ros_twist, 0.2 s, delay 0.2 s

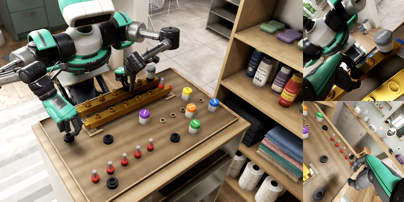R 581 -299 1022, 0 0 -100, 94 35 0, 28, tips 15 25 124, 24 68 125, 6 68 126, -10 40 66, -21 39 59. L 403 50 940, 0 0 -100, 99 -11 0, 46, tips 16 -17 124, 24 -78 126, 6 -78 126, -10 -41 61, -21 -39 55. Base. Camera 1216 -487 1707, -57 49 -66, 60 80 6

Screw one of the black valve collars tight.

right_twist: {linear: {x: 0.000, y: 0.000, z: 0.000}, angular: {x: 0.00, y: 0.00, z: 0.00}}
right_gripper: {position: 0.027}
right_thumb: {thumb_x: 0.000, thumb_y: 0.000, thumb_z: 0.000}
right_index: {index_x: 0.000, index_y: 0.000, index_z: 0.000}
right_middle: {middle_x: 0.000, middle_y: 0.000, middle_z: 0.000}
right_ring: {ring_x: 0.000, ring_y: 0.000, ring_z: 0.000}
right_little: {little_x: 0.000, little_y: 0.000, little_z: 0.000}
left_twist: {linear: {x: -0.001, y: 0.004, z: 0.003}, angular: {x: 0.01, y: 0.01, z: 1.44}}
left_gripper: {position: 0.042}
left_thumb: {thumb_x: -0.002, thumb_y: -0.017, thumb_z: -0.004}
left_index: {index_x: 0.000, index_y: 0.023, index_z: 0.000}
left_middle: {middle_x: 0.000, middle_y: 0.019, middle_z: 0.000}
left_ring: {ring_x: 0.000, ring_y: 0.000, ring_z: 0.000}
left_little: {little_x: -0.001, little_y: 0.004, little_z: 0.006}
cmd_vel: {linear: {x: 0.000, y: 0.000}, angular: {z: 0.00}}
